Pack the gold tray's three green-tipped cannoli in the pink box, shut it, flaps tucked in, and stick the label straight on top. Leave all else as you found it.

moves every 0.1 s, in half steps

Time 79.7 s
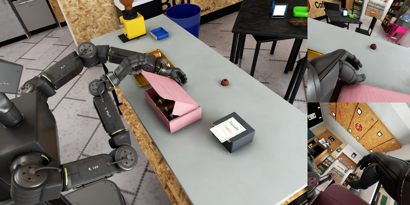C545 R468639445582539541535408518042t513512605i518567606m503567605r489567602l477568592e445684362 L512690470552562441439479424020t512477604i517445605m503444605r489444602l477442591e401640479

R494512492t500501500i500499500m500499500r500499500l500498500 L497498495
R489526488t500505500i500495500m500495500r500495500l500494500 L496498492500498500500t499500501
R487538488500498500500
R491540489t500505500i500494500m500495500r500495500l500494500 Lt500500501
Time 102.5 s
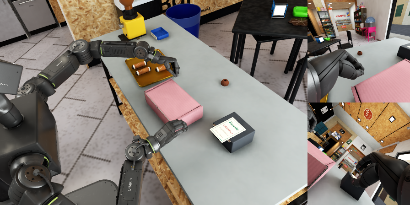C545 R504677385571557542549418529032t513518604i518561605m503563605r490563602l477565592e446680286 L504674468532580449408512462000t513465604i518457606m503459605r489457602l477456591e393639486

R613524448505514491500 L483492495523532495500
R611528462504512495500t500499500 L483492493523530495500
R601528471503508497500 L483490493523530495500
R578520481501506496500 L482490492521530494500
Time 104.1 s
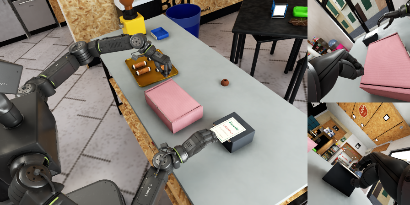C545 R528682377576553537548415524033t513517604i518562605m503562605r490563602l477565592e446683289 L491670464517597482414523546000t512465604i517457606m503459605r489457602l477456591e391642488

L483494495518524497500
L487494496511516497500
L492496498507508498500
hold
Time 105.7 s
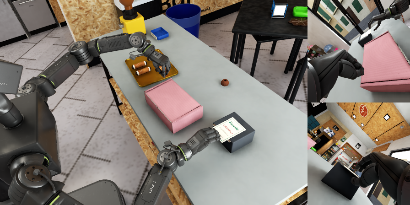C545 R532683380576553538548415524024t513521604i518557605m503558605r490558602l477561592e448683293 L489669464517598488419520555000t512465604i517457606m503459605r489457602l477456591e391641488

R534500517t500504500i500495500m500495500r500495500l500496500
R529500515t500504500i500495500m500495500r500495500l500495500
R518500510t500504500i500495500m500495500r500495500l500495500
Rt500504500i500495500m500495500r500495500l500495500
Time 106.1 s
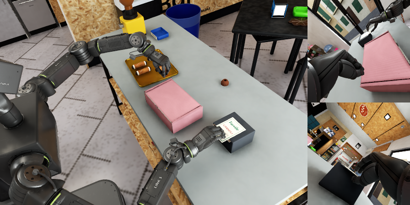C545 R537683382576553538548415524015t513525604i518552605m503553605r490553602l477556592e450683298 L489669464517598488419520555000t512465604i517457606m503459605r489457602l477456591e391641488

Rt500504500i500495500m500495500r500495500l500495500
Rt500504500i500495500m500495500r500495500l500495500
R498498499t500504500i500494500m500495500r500495500l500495500 Li500503499
Rt500504500i500494500m500495500r500495500l500495500
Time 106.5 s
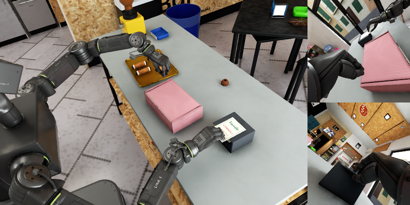C545 R537683382576553537548415524005t513529604i518546606m503547605r490547602l477550592e450683298 L489669464517598488419520555000t512465604i518457606m503459605r489457602l477456591e391641488

Rt500504500m500495500r500495500l500494500
Rt500502500i500498499m500498500l500495500
Rt500506498i499496498m500499499r500495500l500493500
Rt501512495i499493497m500498498
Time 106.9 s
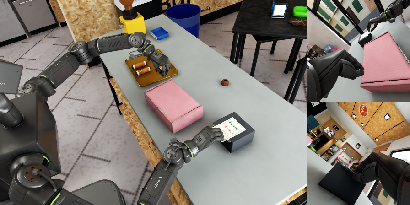C545 R537683382576553538548415524000t513531605i518542605m503544605r489541603l476542592e450683298 L489669464517598488419520555000t513465604i518457606m503459605r489457602l477456591e391641488

Rt502516494i499493497m500497498r500496499
Rm500497498r501496498
Rt501513495
hold
R497492497
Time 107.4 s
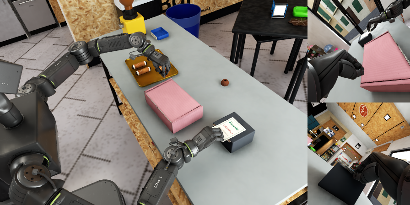C545 R537683382576553538547415524000t513532604i517542605m503543604r489541603l477540592e450683298 L489669464517598488419521555000t513465604i518457606m503459605r489457602l477456591e391641488

R495478496
R495462496
R495452496t501515495i500493498m500497500
R500440500
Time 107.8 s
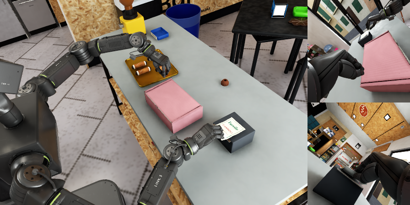C545 R537679382576553538548415524000t513533604i517541605m503542604r490539602l477540592e451680297 L490669464517598488419520555000t513465604i518457606m503459605r489457602l477456591e391641488

R508428509e523456507
R502426528501498498500t501512496i499492497m501496498e526460519
R484430550504496495500e524472531
R461448571505494491500
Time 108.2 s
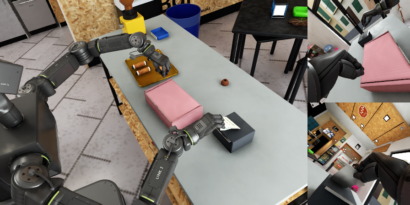C545 R538667385576553538547415524000t513534604i518542606m503543606r490538601l477540592e455674299 L489669464517598488419520556000t513465604i518457606m503459605r489457602l477456591e391641488

R440466588506494489500
R427482597506494489500
R420490599505494491500e507526565
R415494595504494493500e505524564
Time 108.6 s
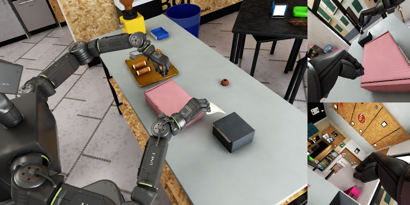C545 R528661401578547542541412522000t513534604i518542605m503543606r490538601l477540592e457677309 L489669464517598488419520555000t513465604i518457606m503459605r489457602l477456591e391641488

R412498592504496493500e502522566
R407500588
R402504582501498496500
R399506579
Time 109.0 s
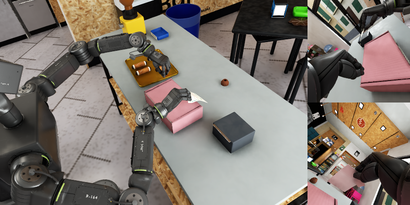C545 R510661419578543545537410521000t513534604i518542605m503543606r490538601l477540592e457682321 L489669464517598488419520555000t513465604i518457606m503459605r489457602l477456591e391641488

R400508575501498498500e488524572
R407508569e488518570
R419506558
R444504539
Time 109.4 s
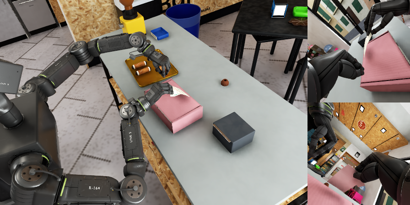C545 R493663432578542545536409521000t513534604i518542605m503543606r490538601l477540592e454686333 L489669464517598488419521555000t513465604i518457606m503459605r489457602l477456591e391641488

R471502518
Rt502512495m500495497
hold
hold
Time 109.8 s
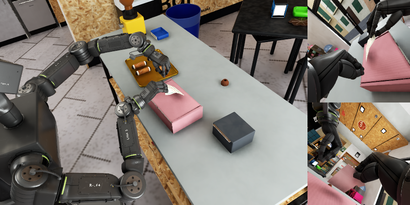C545 R490663434578542546536409521000t513534604i518542605m503543605r490537601l477540592e453687336 L489669464517598488419521555000t513465604i518457606m503459605r489457602l477456591e391641488

hold
hold
hold
R499498496
hold
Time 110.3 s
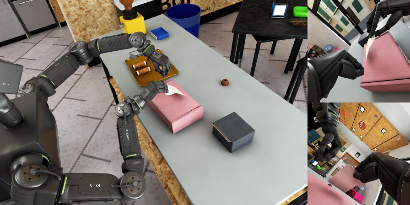C545 R490663434578542546536409522000t513534604i518542605m503543605r490537601l477540592e453687336 L489669464517598488419521555000t513465604i518457606m503459605r489457602l477456591e391641488

hold
hold
R495516494 L503500490
R490532493500502500500 L507502483
R488544492 L509504480
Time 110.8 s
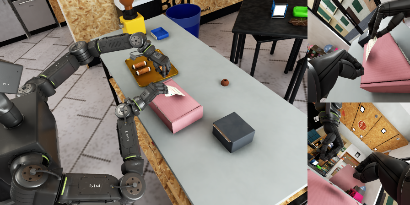C545 R489666434578542545537409522000t513534604i518542605m503543605r490537601l477540592e453688335 L490670463517598488419521556000t513465604i518457606m503459605r489457602l477456591e392641487

R486544491500504500500 L509506478
R488542492e488520492 L514508471
R488540492e490516493 L518510462
R492534493e492512493 L525512455
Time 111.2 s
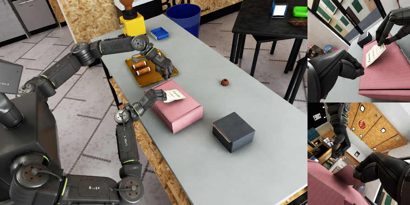C545 R487674433579542544537409521000t513534604i518542605m503543605r490537601l477540592e450692334 L493671459517598488419520555000t513465604i518457606m503459605r489457602l477456591e395642485

R494530494e492512493 L527514450
R494528494e493512496 L527514448
R494524494e493510496 L525516447e532500472
R495516496 L524520451
